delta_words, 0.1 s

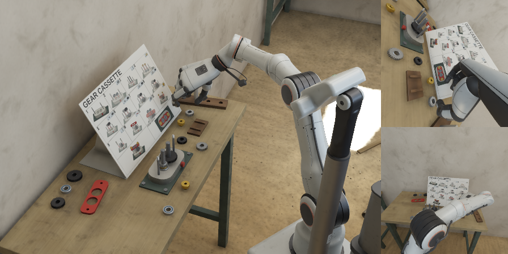R -20 1177 1643, -27 93 23, -89 -16 -42, 38, tips 21 26 167, 21 108 168, 9 62 105, -14 57 94, -30 55 85. Base. Camera 1246, 0 62 79, 100 1 0

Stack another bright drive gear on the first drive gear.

R right 7 down 29 away 28 tipaway 5 cw 2 tipleft 2 close 1t500500500i499501500m500500500l500500500
